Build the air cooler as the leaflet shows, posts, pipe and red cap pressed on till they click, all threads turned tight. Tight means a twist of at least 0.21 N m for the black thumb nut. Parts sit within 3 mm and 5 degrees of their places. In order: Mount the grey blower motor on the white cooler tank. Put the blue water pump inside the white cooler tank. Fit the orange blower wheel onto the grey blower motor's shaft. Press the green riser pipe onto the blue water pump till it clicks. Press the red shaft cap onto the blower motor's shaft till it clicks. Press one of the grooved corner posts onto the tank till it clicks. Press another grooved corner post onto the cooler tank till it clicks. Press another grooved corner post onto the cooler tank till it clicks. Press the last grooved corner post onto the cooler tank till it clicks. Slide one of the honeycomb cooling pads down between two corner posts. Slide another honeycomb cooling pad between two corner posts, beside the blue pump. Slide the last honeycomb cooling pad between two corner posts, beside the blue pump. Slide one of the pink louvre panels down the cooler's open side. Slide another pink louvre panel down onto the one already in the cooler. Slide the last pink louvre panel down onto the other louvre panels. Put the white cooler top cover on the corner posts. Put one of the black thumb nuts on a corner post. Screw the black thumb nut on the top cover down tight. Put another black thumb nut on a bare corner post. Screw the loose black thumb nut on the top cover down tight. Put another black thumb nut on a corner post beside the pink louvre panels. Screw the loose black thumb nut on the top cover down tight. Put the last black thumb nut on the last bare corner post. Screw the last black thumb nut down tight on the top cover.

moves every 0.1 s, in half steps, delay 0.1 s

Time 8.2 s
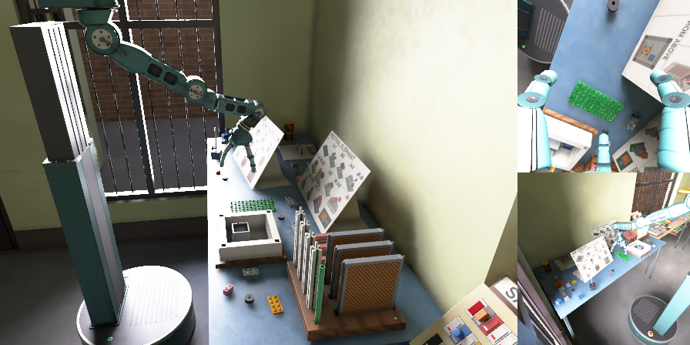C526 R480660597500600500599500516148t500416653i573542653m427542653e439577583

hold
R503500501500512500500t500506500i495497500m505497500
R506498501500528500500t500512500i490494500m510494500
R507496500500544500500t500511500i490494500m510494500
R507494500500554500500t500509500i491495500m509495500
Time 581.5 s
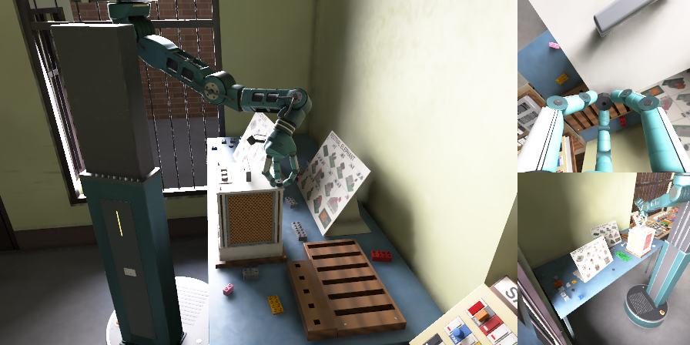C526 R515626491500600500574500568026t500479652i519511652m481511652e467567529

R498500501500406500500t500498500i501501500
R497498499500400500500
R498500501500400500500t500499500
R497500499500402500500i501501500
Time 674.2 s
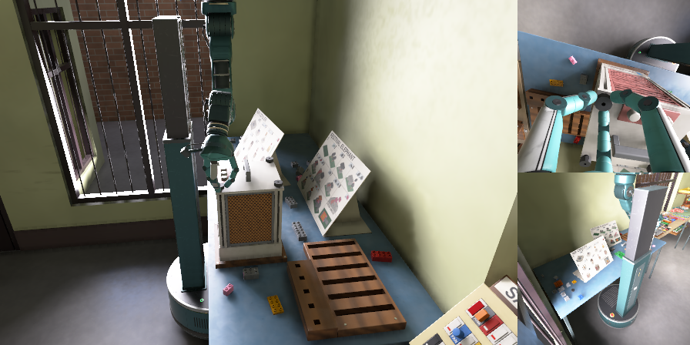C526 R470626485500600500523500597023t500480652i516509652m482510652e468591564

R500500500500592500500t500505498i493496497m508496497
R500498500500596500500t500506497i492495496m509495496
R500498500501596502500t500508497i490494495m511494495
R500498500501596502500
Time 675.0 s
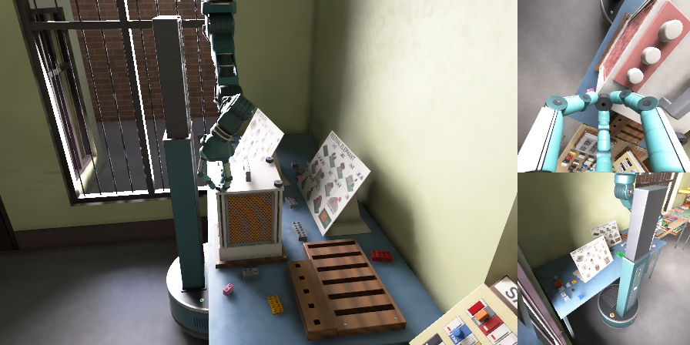C526 R470626485500600500600500498022t500481651i516509651m483510652e475575549

R498498501500558500500
hold
hold
hold
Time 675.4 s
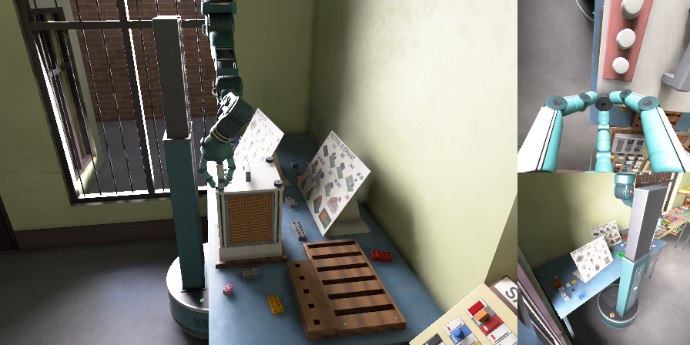C526 R470626485500600500596500472022t500481651i516509651m483510651e475569545

hold
Rt500505498i493496497m507496497
R500498500500498500500t500502499i498499499m502499499
R500498500500496500500t500499500i501500500m499500500
R500498500500488500500t500499500m499501500
R500498500500458500500t500498500i501501500m499501500
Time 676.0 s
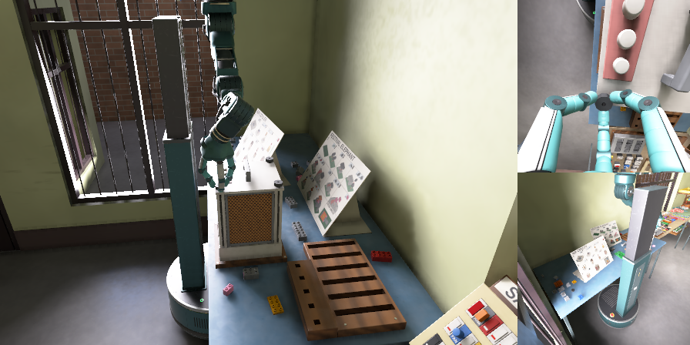C526 R470626485500600500597500475025t500479651i518510652m481511652e475569545

R500500500500424500500t500498500m499501500
R499502503500408500500
R499500503498404501500i500500499
R498500501500404500500i500500499
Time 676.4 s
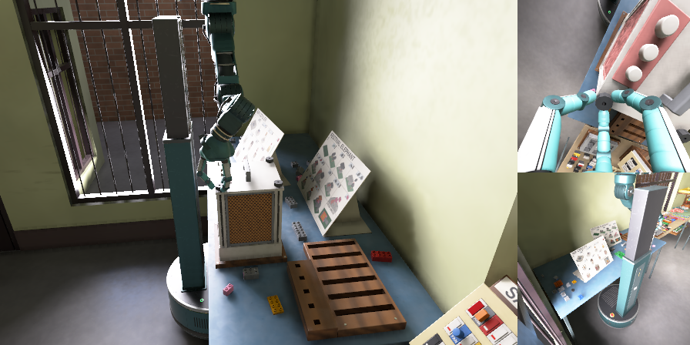C526 R470626485500600500597500526028t500477652i519511652m480511652e475581554

R498500501500404500500t500499500i502501500m499501500
R498500501500406500500t500498501
R498502501500404500500i502501501
R500500500500404500500i502501501m499501501
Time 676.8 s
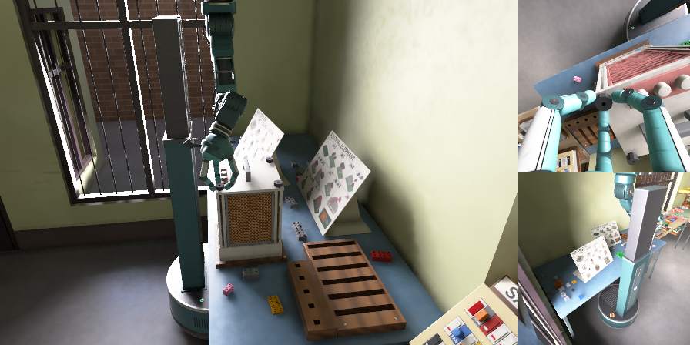C526 R470626485500600500558500581031t500476652i520512652m479512652e470589562

R498500501500412500500t500499500
R498500501499442498500
hold
hold
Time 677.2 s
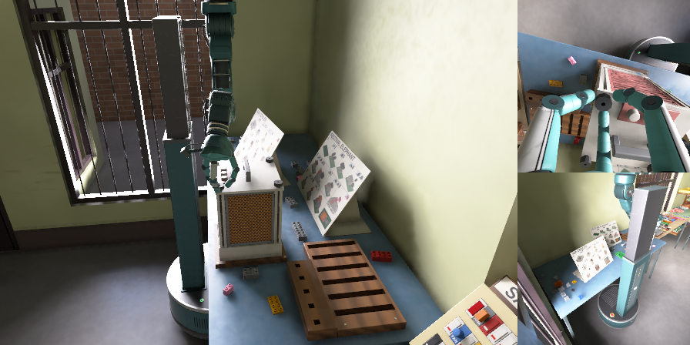C526 R470626485500600500510500599034t500475652i522512652m478513653e467592564

hold
hold
hold
hold
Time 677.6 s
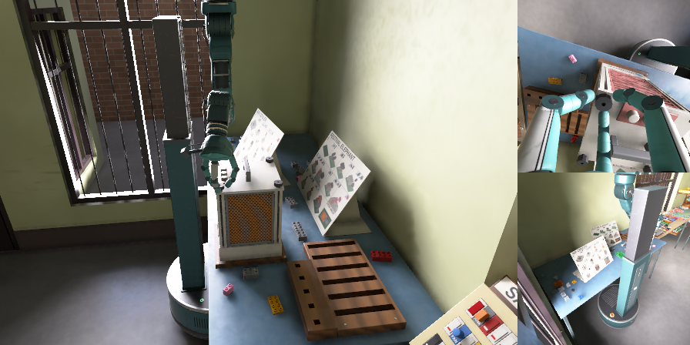C526 R470626485500600500511500599034t500475652i522512652m478513653e467592564

R499500503
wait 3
Rt500505500i496498500m505497499
R500500500500502500500
R500500500500504500500t500505500i496498500m504498500
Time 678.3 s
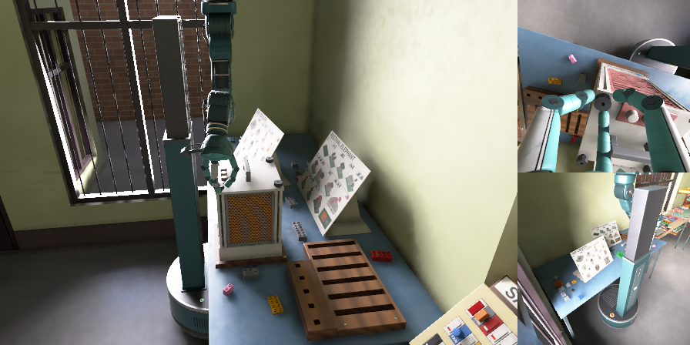C526 R470626485500600500511500599029t500477652i520512652m480511652e467592564

R500500500500512500500t500502499i496498498m504498498
R500500500500542500500t500506497i492496496m509495496
R500500500501574502500
R500500500501592502500t500507497i493496497m509495496
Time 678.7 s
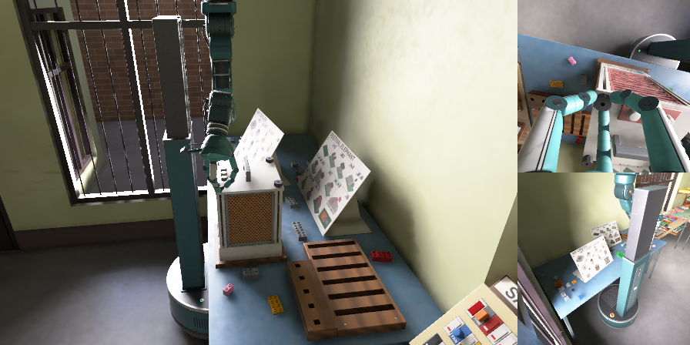C526 R470626485501600500530500595023t500479652i516509651m482510652e469591563

R500498500498596501500t500508497i492496497m510494495
R500498500498596501500t500509496i491495496m512493494
R499498498500596500500t500510495i489494494m513492493
R499498498500596500500t500507497i493496496m510494495
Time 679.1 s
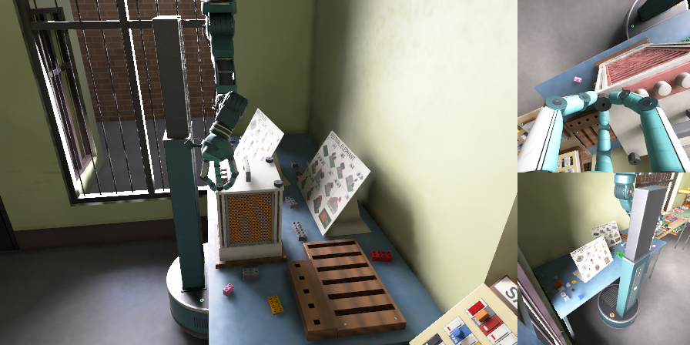C526 R470626485500600500584500555022t500480652i515509651m483510652e474584557

R497498499501596502500
R497498499501596502500t500508496i491495495m512493494
R497498499500590500500t500510496i490494495m513492493
R496498501500558500500t500511495i488493494m515491492
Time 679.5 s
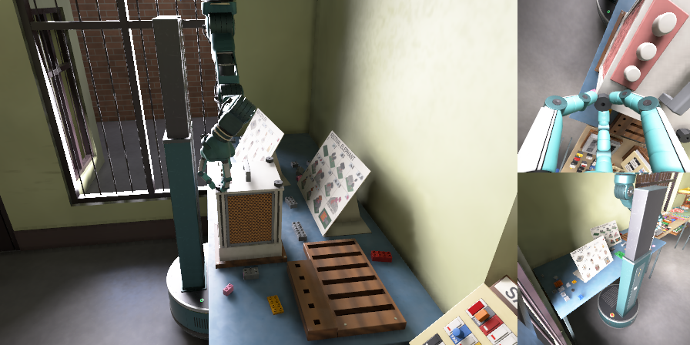C526 R471626485500600500599500490022t500480651i516509651m483510652e476571547

R497498502500524500500m514491492
Rm514491492
R497498502m514491492
Rt500508496i491495495m511493494
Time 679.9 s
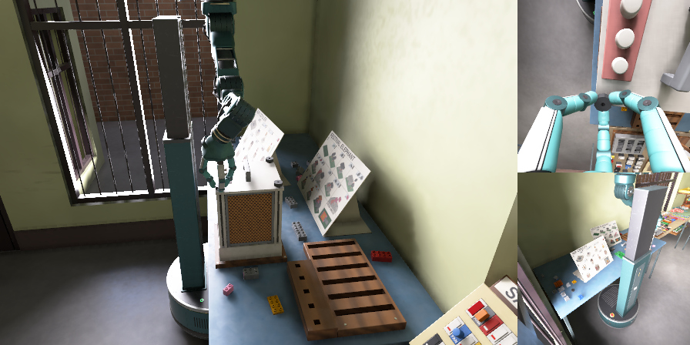C526 R471626485499600500596501472022t500480651i516509651m483510652e476569545

Rt500503499i497498499m504498499
R497498502501496497500t500499500i501500500m499500500
R497498502501494497500t500499500i501501500
R498500501500486500500t500498500i501501500m499501500
R499500498500456500500t500498500i501501500
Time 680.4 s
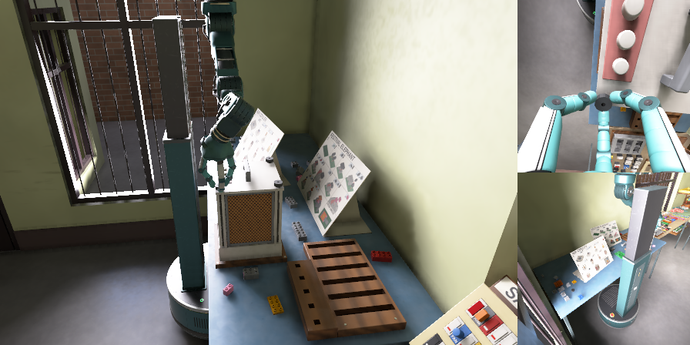C526 R470626485500600500597500476026t500479652i518510652m481511652e475570546

R500500500499424498500m499500499
R499500503499408498500i500500499
R499500503500404500500
R500500500500404500500t500499500i502501500m499501500
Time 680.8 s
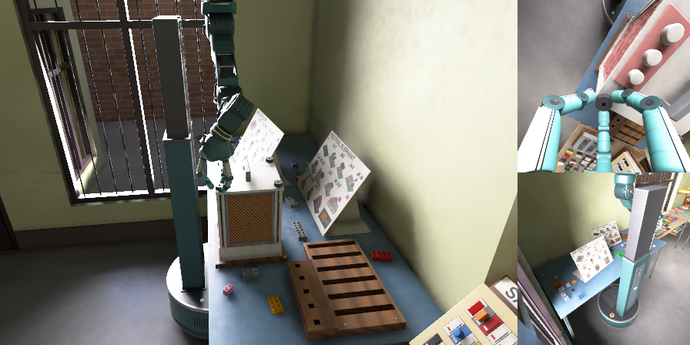C526 R470626485500600500594500535028t500477652i518511651m480511651e474582554

R500502500500404500500m498501501
R500502500500404500500t500498500i503501501
R498500501500404500500t500499501i502501501
R498500501500404500500t500499501
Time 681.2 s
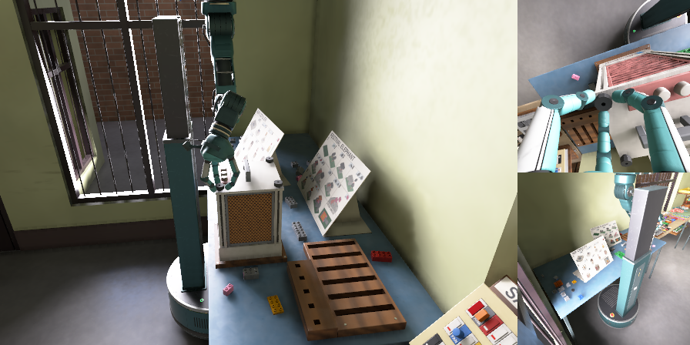C526 R470626485500600501550499586032t500475652i521512652m479512652e470589562

R498500501497412499500
R498500501497442499500
hold
R500500500
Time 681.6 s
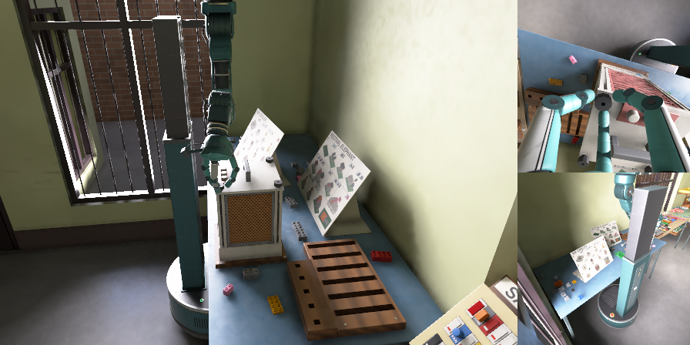C526 R470626485500600499510501599033t500475653i521512652m479512652e467592564

hold
Rt500503500i499499501m502499500
Rt500506500i497498501m504498500
R498500501502502499500i496498500
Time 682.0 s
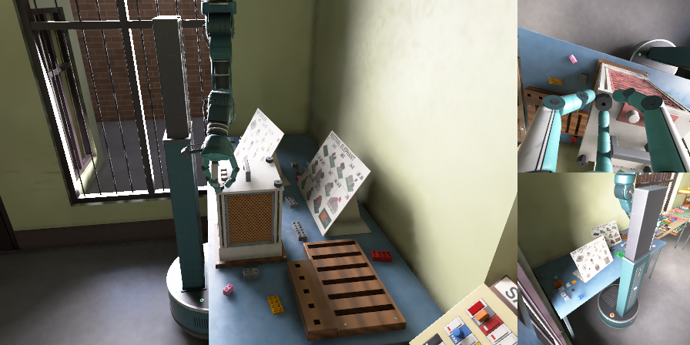C526 R470626485500600499510501599029t500478653i520512653m480512652e467592564

R500500500502504499500t500503499i496498499m503498499
R500500500500512500500t500506497i492495496m508495496
R501500502500542500500t500501500i499499500m502499500
R501500502500576500500t500504499i496498499m504498499
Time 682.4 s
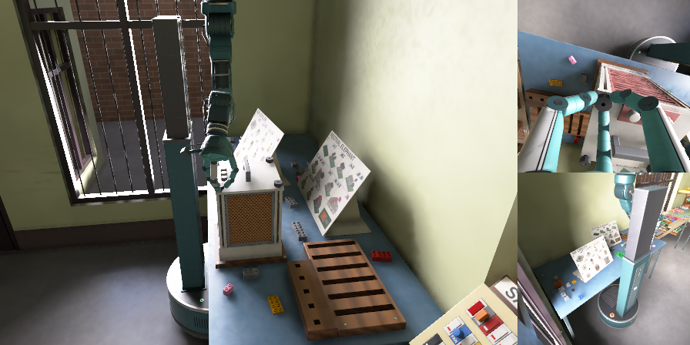C526 R470626485501600500523500597023t500480652i517510652m482510652e468591564

R500500500501592502500t500509497i490494496m510494496
R500500500501596502500t500514494i485491492m515491492
R500500500501596502500t500511495i489493494m512493494
R500500500500596500500t500508496i492495496m508495496
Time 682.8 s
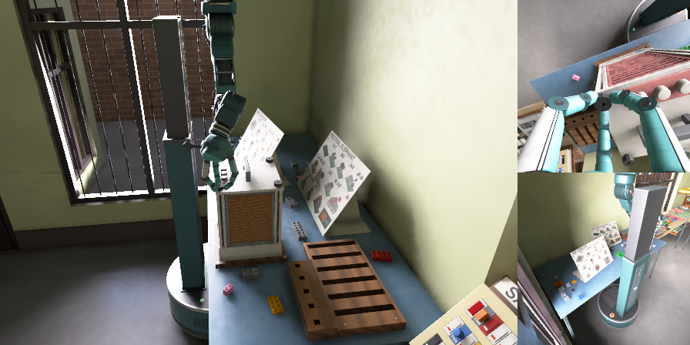C526 R470626485500600501579499562021t500481653i516509652m483510652e473586558

R500498500498596501500t500506497i495497497m506496497
R499498498500596500500t500505498i496497498m504497498
R499498498500596500500m505496498
R497498499500590500500t500508497i492495496m508495496
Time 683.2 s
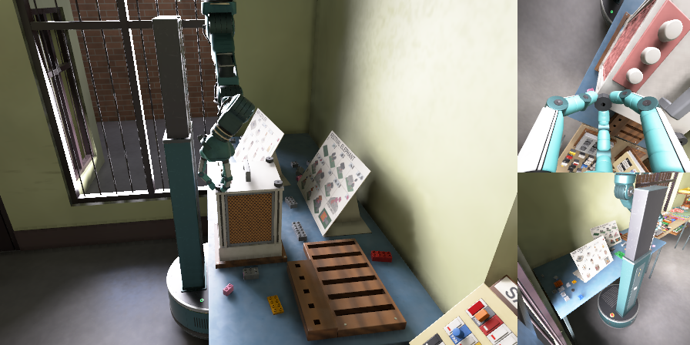C526 R470626485501600500600499498023t500480652i517510652m483510652e475575549

R498498501501558502500t500509496i491494495m509494495
Rm509494495
Rt500508497i492495496m508494496
Ri492495496m509494496
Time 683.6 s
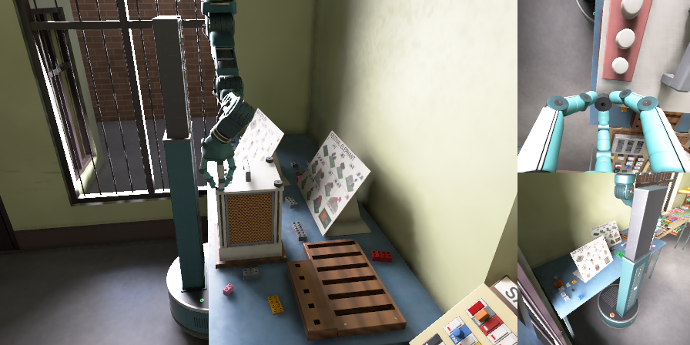C526 R470626485500600501596500472022t500481652i516509652m483510652e476569545

Rt500507497i493496497m507495497
Rt500502499i498498499m503498499
Rt500499500i501500500m500500499
R498500501500496500500t500499500i501501500m499501500
R498500501500488500500t500498500i501501500m498501500
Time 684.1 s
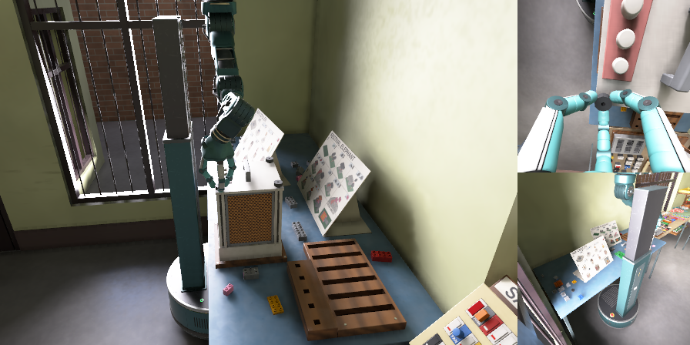C526 R470626485500600500596500473025t500479653i518510652m482511652e476569545

R498500501499456498500t500498500i502501500m498501500
R500500500499424498500t500497500i503502500m497502500
R501500502500408500500i502501499m499501499
R500500500500404500500t500498500i502501500m499501500
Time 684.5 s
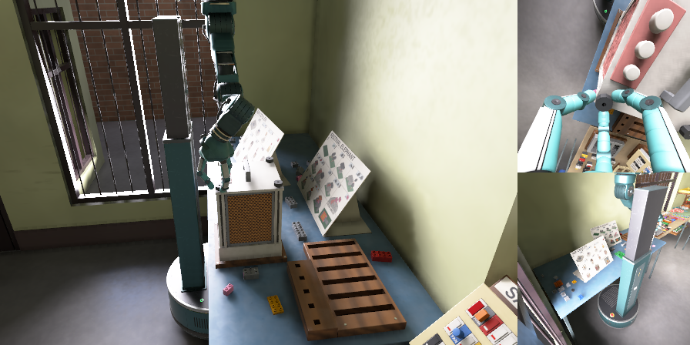C526 R470626485500600500598500518031t500476653i520512652m479512652e475578552

R501500502500404500500
R498500501498404501500t500499500
R498500501498404501500
R498500501500404500500
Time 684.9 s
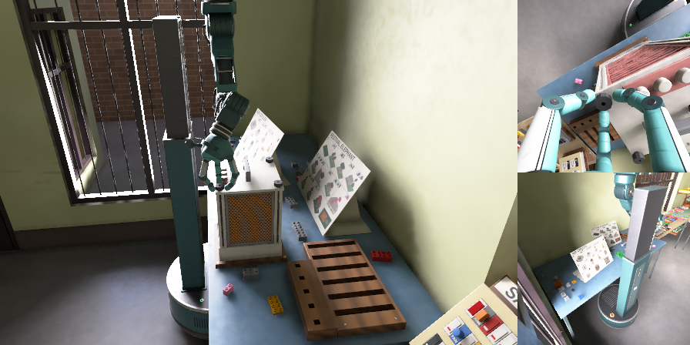C526 R470626485500600500564500576033t500475653i521512652m479512652e472588560

R498500501500406500500m499500500
R498500501500412500500
R500500500500442500500
R500500500499476498500
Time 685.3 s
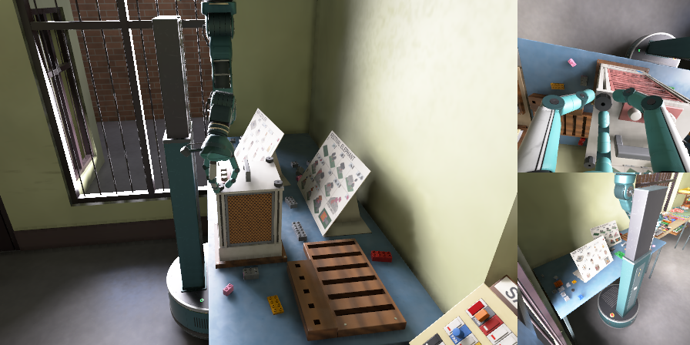C526 R470626485499600500512500599033t500475653i521512652m478513652e467592564

hold
hold
Rt500504500i498499500m502499500
R500500500501502502500t500506500i496498500m504498500
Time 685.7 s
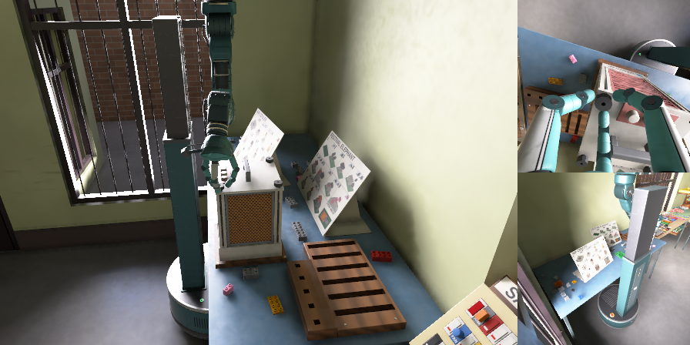C526 R470626485500600499510500599032t500476653i521512652m478513652e467592564

R500500500501506502500
R500500500500512500500i497498500m504498500
R500500500500542500500t500504498i496498498m503498498
R501500502500574500500t500507496i492495496m507496496
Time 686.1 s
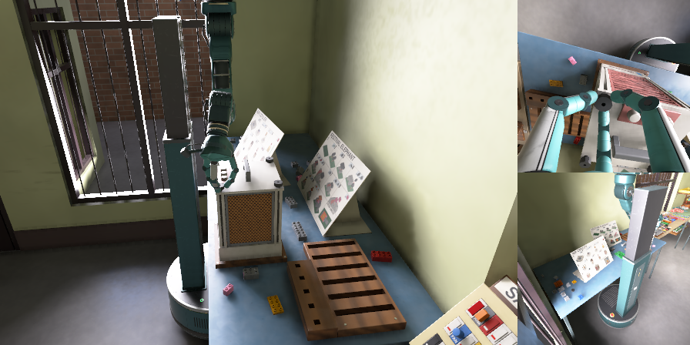C526 R470626485500600500524500597024t500480653i518510652m482511652e468591564

R500500500500592500500t500506497i494497497m506497497
R500500500500596500500t500507497i493496497m507496497
R500498500500596500500t500509496i491495495m510494495
R500498500500596500500t500510495i489494494m511493494
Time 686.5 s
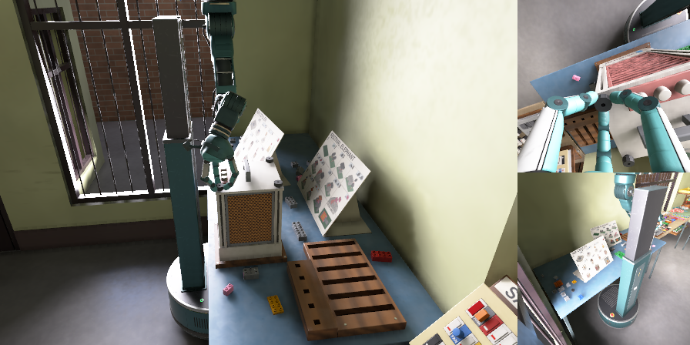C526 R470626485500600500579500562022t500481652i516510651m482510651e473586559

R500498500500596500500t500511495i488493494m512493494
R499498498500596500500t500512495i487493493m513492493
R499498498500596500500
R499496498501590502500m513492493
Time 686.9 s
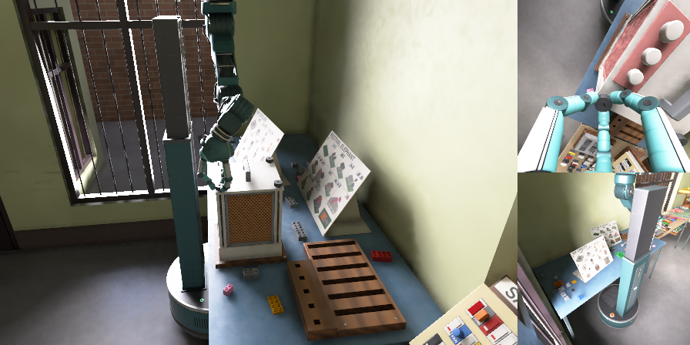C526 R470626485501600500600499498022t500481652i516509651m483510651e475575549

R497496499501558502500m513492493
R497496499500524500500
hold
hold
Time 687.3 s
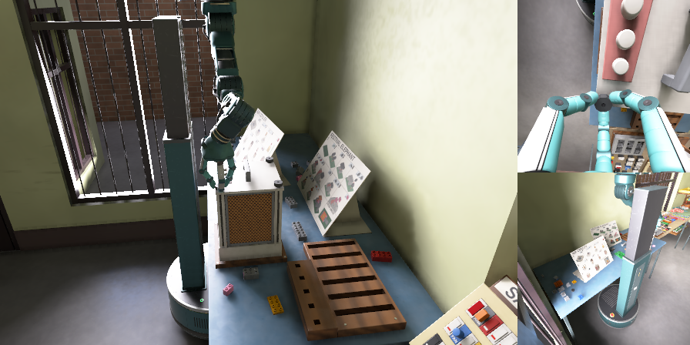C526 R470626485500600501596500472022t500481652i516509651m483510651e475569545

Rt500509496i490494495m510494495
R499498498500498500500t500503499i497498499m504498499
R499498498500494500500t500499500i501500500m499500500
R497498499497486499500t500499500m499501500
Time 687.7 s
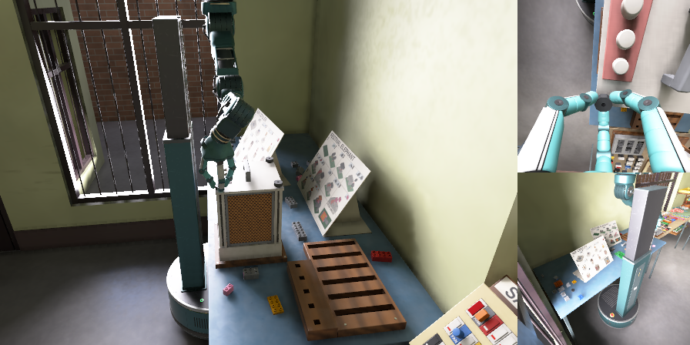C526 R470626485500600501596500473024t500480652i517510652m482510652e476568545

R498500501499456498500t500498500i501501500m498501500
R500500500500424500500t500498500i501501500m498501500
R501500502500408500500t500498500i501501499
R501500502500404500500m500500499
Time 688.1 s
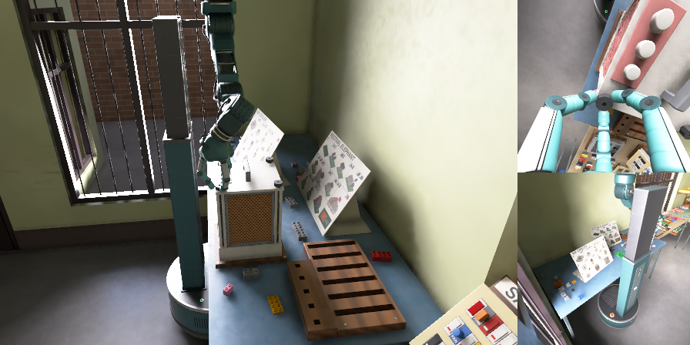C526 R470626485500600500598500518028t500478652i519511652m480512652e475578552

R501500502500404500500t500497500i501501500m499500500
R498500501500406500500
R498502501500406500500i502501501m498501501
R498502501500404500500t500499500
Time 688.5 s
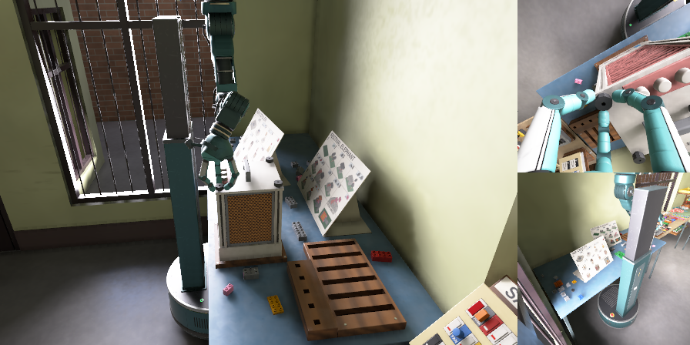C526 R470626485500600501565500576032t500475652i521512652m479512652e472588560

R498500501500404500500
R498500501499410498500
R500500500499442498500
R500500500
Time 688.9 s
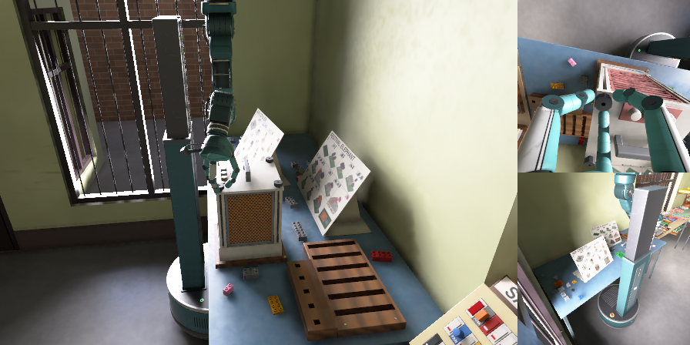C526 R470626485500600500512500599033t500475652i521512652m479512652e467592564

hold
hold
Rt500505500i496498500m503498500
R498500501500502500500
